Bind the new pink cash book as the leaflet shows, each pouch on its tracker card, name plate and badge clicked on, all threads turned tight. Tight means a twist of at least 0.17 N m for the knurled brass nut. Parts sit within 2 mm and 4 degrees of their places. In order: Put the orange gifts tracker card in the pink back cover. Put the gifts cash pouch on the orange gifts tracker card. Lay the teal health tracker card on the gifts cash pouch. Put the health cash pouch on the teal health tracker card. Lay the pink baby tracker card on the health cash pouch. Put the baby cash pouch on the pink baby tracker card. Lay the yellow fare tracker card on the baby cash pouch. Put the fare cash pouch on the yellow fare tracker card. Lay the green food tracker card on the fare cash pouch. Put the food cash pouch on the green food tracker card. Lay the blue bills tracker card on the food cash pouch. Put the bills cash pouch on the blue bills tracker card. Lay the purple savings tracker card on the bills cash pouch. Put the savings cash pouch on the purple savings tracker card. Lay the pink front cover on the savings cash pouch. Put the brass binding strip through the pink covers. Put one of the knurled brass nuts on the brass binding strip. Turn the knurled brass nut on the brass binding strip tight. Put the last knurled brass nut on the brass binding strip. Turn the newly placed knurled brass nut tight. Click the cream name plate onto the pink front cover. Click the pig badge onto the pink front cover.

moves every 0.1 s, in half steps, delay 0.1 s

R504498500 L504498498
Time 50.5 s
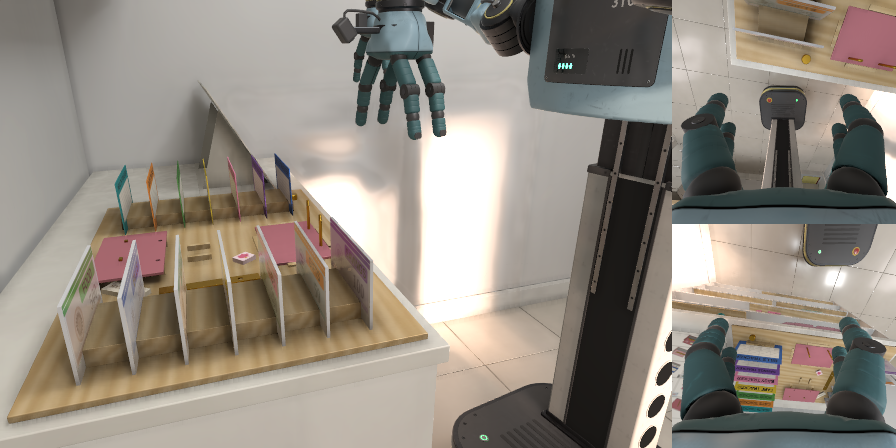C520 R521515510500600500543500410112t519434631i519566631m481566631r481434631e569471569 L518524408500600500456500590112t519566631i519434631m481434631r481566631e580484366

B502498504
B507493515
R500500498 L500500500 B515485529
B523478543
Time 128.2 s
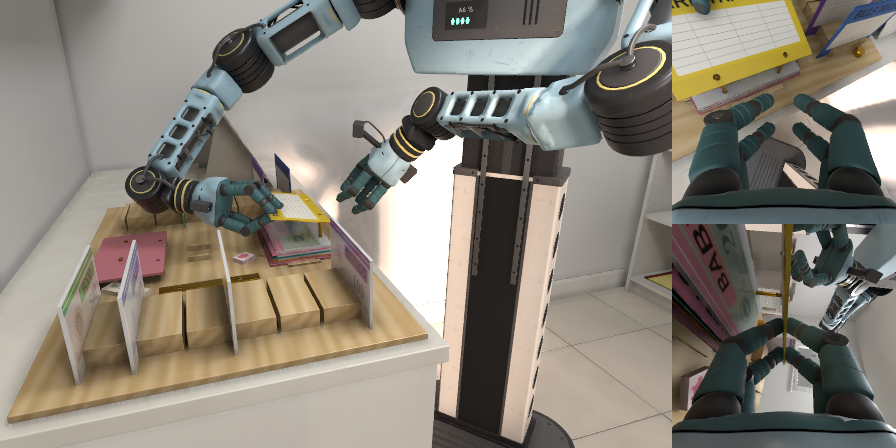C520 R469566439597515482516402507000t519495630i519506631m481505630r481495630e455505490 L504566459438572533521475594019t519518631i519482631m481482631r481518631e579516377

R506510502494500521500
R506510502494500521500
R506510502494500521500
R506508502495500519500
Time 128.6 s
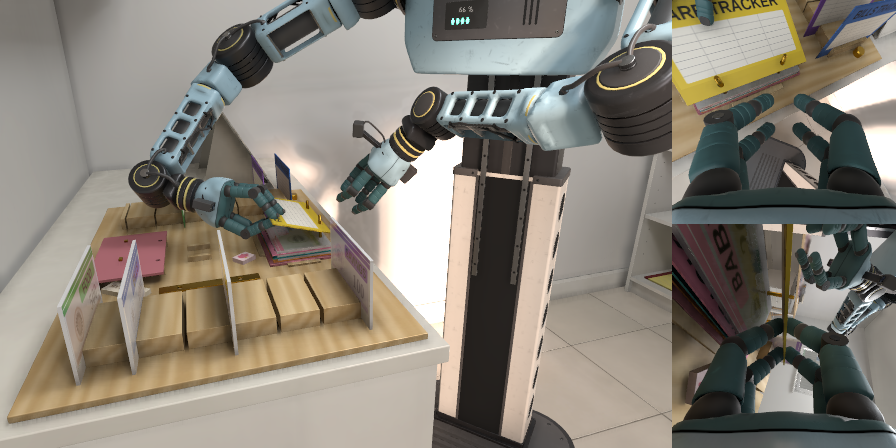C520 R470568439595525481527404510000t519495630i519506631m481505630r481495630e454502494 L505566459438571533521475594019t519518631i519482631m481482631r481518631e579516377

hold
hold
hold
hold
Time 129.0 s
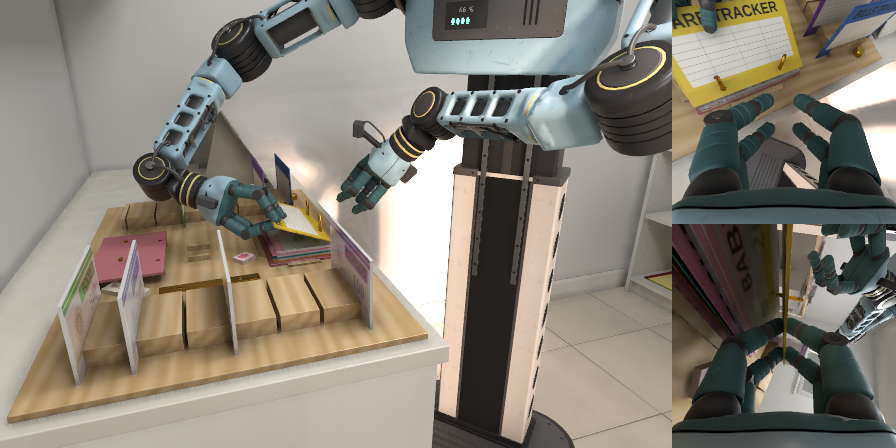C520 R470569440593531481533406511000t519495630i519506631m481505630r481495630e453501495 L505566459438571533521475594019t519518631i519482631m481482631r481518631e579516377

R504500500496500509500t500525483i500460464m500462466r500537467
R504498500495500519500t500509496i500483491m500485492r500515492
R506498500492502531500t500499500i500501500m500501500r500499500
R502496501489502539500t500497500i500503500m500503500r500497500
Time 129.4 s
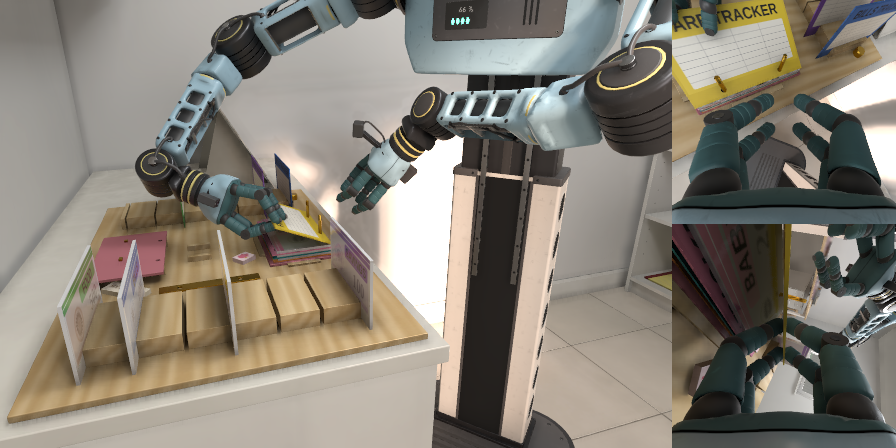C520 R471570440590538480541410513000t518494630i519507631m481506630r481493631e453498499 L504566459438571533521475594019t519518631i519482631m481482631r481518631e579516377

R489498496488502543500t500495500i500505500m500505500r500496500
R472498489489500541500t500492500i500508499m500509500r500493499
R461492479490500537500i500508499m500507500r500493499
R462478466492500533500t500495501i500505500r500494500
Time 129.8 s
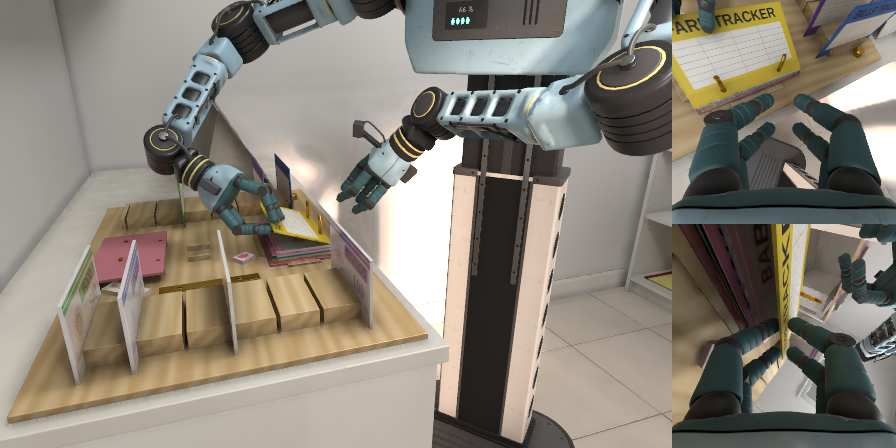C520 R468570439580555477559421518009t518488630i519513631m481512631r481487630e452492504 L505566459438571533521475594019t519518631i519482631m481482631r481518631e579516377

R475452448494498534500i500501500r500498500
R489426427495498536500r500500501
R500406410496496539500m500501501
R504398401495496541500
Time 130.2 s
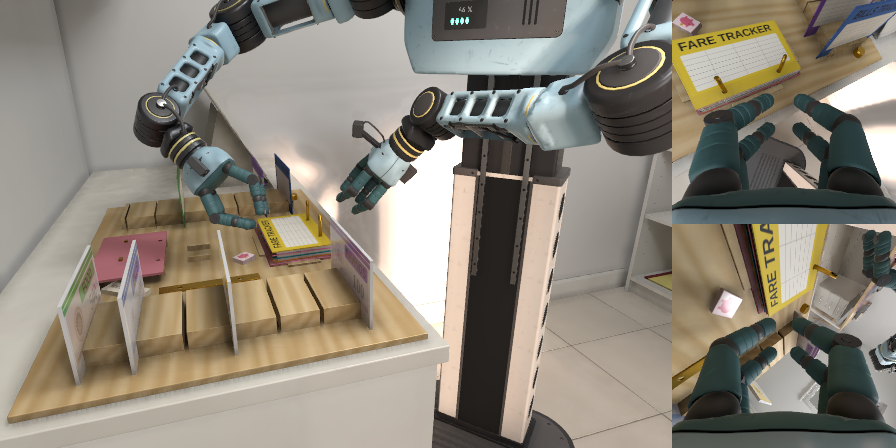C520 R463562429568569475573435521015t518484631i519516631m481515630r481484631e451488505 L504566459438572533521475594019t519518631i519482631m481482631r481518631e579516377

R504398394494496543500
R505408391496498545500
R505428386495498547500
R506448383494496549500
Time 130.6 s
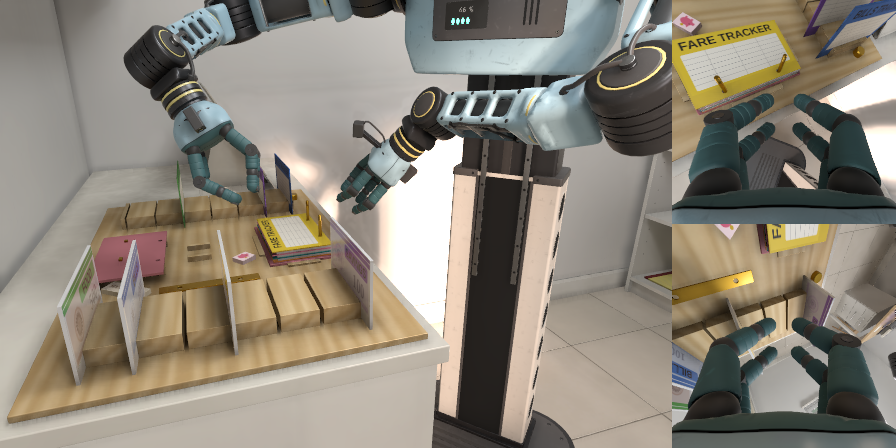C520 R463546409546585475588459524015t518484631i519516631m481516631r481484631e449485497 L504566459438572533521475594019t519518631i519482631m481482631r481518631e579516377

R507470381494496549500
R507490381494496549500
R507512391493498547500e502508398
R506532406495498541500
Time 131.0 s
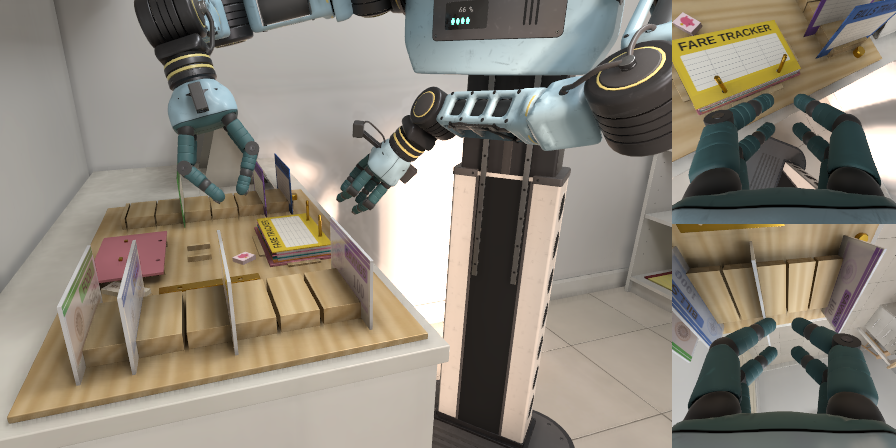C520 R462543392525593474594482527015t518484631i519516631m481516631r481484631e448487485 L505566459438572533521475594019t519518631i519482631m481482631r481518631e579516377

R505550431495498530500
R504562455497498520500
R504572478
R503576493500500506500
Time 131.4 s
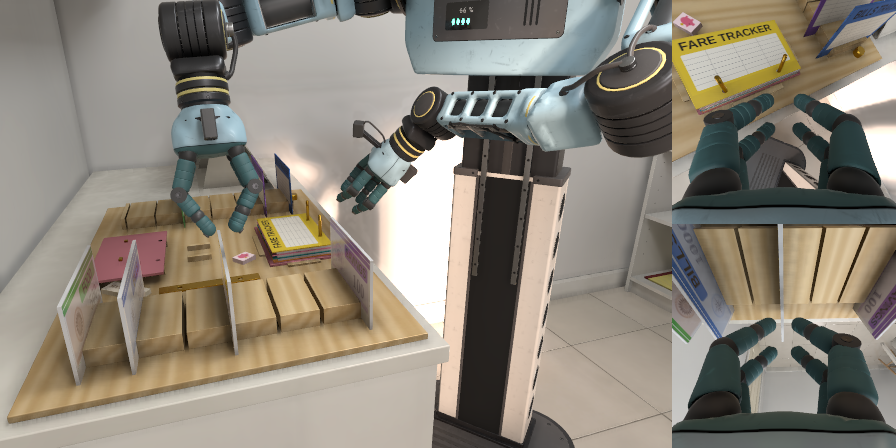C520 R462550380510595472596499529015t518484631i519516631m481516631r481484631e449489472 L505566459438571533521475594019t519518631i519482631m481482631r481518631e579516377

R502568501
R503554503
R503534503
hold
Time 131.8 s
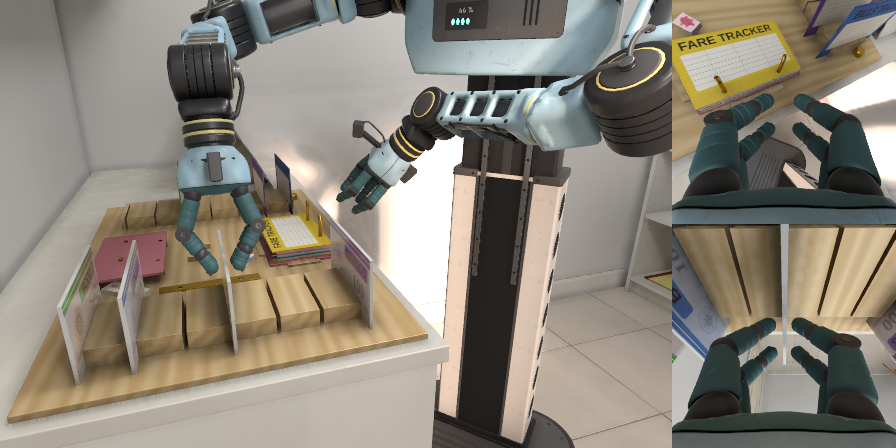C520 R462562379508596472596500529015t518484631i519516631m481516631r481484631e451494469 L504566459438572533521475594019t519518631i519482631m481482631r481518631e579516377

hold
hold
hold
Rt500505500i500495500m500494500r500505500
hold
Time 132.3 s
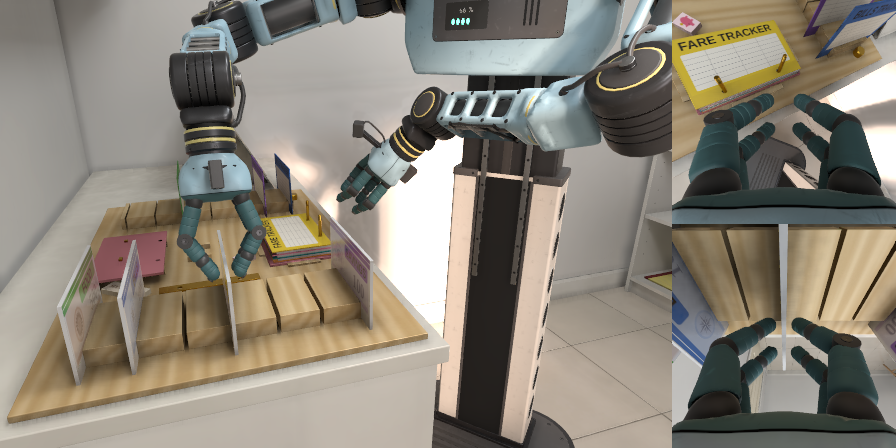C520 R462563379508596472596500529014t518485631i519515631m481515631r481485631e451494469 L505566459438572533521475594019t519518631i519482631m481482631r481518631e579516377

Rt500505500m500494500r500505500
Rt500505500i500495500m500494500r500505500
Rt500505500i500495500m500494500r500505500
Rt500505500m500494500r500505500
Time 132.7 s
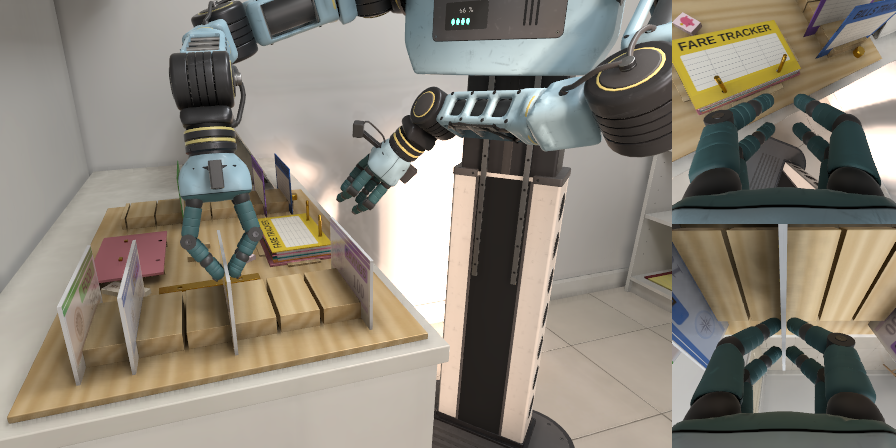C520 R462563379508596472596500529002t518491631i519509631m481509632r481491631e451494469 L505566459438572533521475594019t519518631i519482631m481482631r481518631e579516377

Rt500502500i500499500m500497499r500502500
Rt500515492i500478488m500476486r500523487
Rt500528480i500461469m500459466r500540468
Rt500535470i500454451m500452448r500547450
Rm500453449
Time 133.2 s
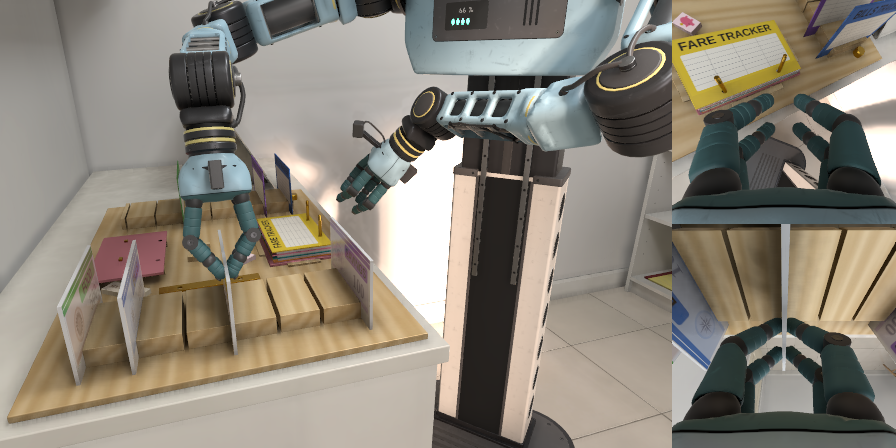C520 R462563379508596472596500529000t518494630i519507630m481506631r481493631e451494469 L504566459438572533521475594019t519518631i519482631m481482631r481518631e579516377

Rt500533473i500455453r500545452
R502496501
R502486501
R502470501
R504438501
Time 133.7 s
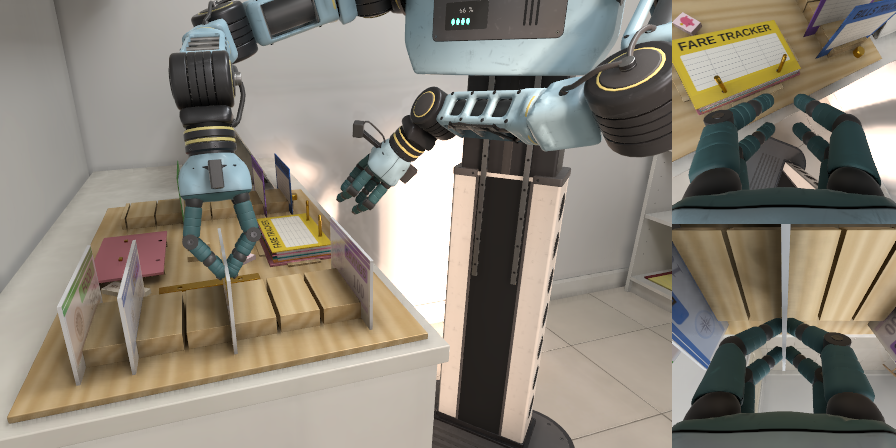C520 R462562379508596472596500529000t518494630i519507630m481506631r481494630e451494470 L504566459438572533521475594019t519518631i519482631m481482631r481518631e579516377

R505412504501500498500
R506400519502500488500
R505406538507500477500
R506434556511500466500
